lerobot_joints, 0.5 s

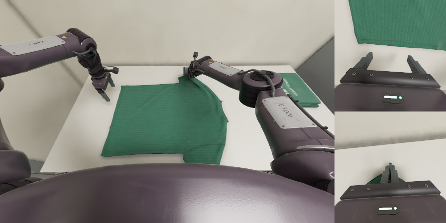R joints 79 13 -107 39 -28 -15 -63, 810 -159 37, 72 0 -70, 0 -100 0, 4. L joints 104 42 -120 73 -73 16 -150, 573 331 92, 0 0 -100, -100 0 0, 100. Torso joints 704. Base. Head 0 58. Camera 126 1 600, 52 0 -85, 0 -100 0
{"right_j1.pos": 78.9, "right_j2.pos": 13.2, "right_j3.pos": -107.5, "right_j4.pos": 39.1, "right_j5.pos": -28.2, "right_j6.pos": -14.5, "right_j7.pos": -63.2, "right_grip.pos": 4, "left_j1.pos": 103.6, "left_j2.pos": 42.4, "left_j3.pos": -119.7, "left_j4.pos": 72.6, "left_j5.pos": -72.9, "left_j6.pos": 15.6, "left_j7.pos": -150.0, "left_grip.pos": 91, "t1.pos": 703.7, "forward.pos": 0.0, "left.pos": 0.0, "turn_left.pos": 0.0, "pan.pos": 0.0, "tilt.pos": 58.0}

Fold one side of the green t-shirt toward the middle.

{"right_j1.pos": 79.1, "right_j2.pos": 14.6, "right_j3.pos": -107.5, "right_j4.pos": 42.0, "right_j5.pos": -28.3, "right_j6.pos": -15.9, "right_j7.pos": -62.6, "right_grip.pos": 0, "left_j1.pos": 103.4, "left_j2.pos": 42.1, "left_j3.pos": -119.8, "left_j4.pos": 72.1, "left_j5.pos": -72.9, "left_j6.pos": 15.7, "left_j7.pos": -150.2, "left_grip.pos": 91, "t1.pos": 703.8, "forward.pos": 4.9, "left.pos": 0.0, "turn_left.pos": 0.0, "pan.pos": 0.0, "tilt.pos": 58.0}
